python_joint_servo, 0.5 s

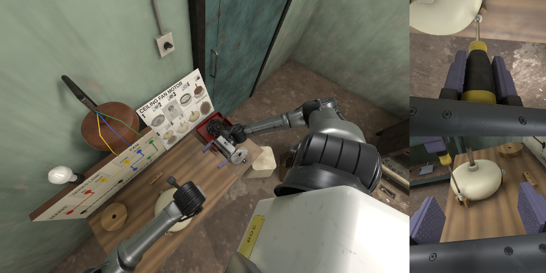R joints -20 60 -28 106 -24 47 -129, 277 -254 1002, 26 96 -9, 97 -26 0, 92. L joints 49 9 -94 119 -130 100 89, 247 -54 1024, 0 0 -100, -33 -95 0, 29. Torso joints 547. Base. Camera 193 -52 1675, 23 -37 -90, -85 -53 0
right.servo_j([-0.342, 1.042, -0.490, 1.857, -0.420, 0.814, -2.249])
right.gripper.move(0.092)
left.servo_j([0.861, 0.154, -1.640, 2.073, -2.274, 1.752, 1.548])
left.gripper.move(0.029)
torso.move(0.547)
base.move(0.000, 0.000, 0.000)

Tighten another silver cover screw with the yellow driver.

right.servo_j([-0.345, 1.045, -0.488, 1.861, -0.418, 0.812, -2.249])
left.servo_j([0.811, 0.158, -1.613, 2.057, -2.317, 1.768, 1.869])
left.gripper.move(0.000)
torso.move(0.546)
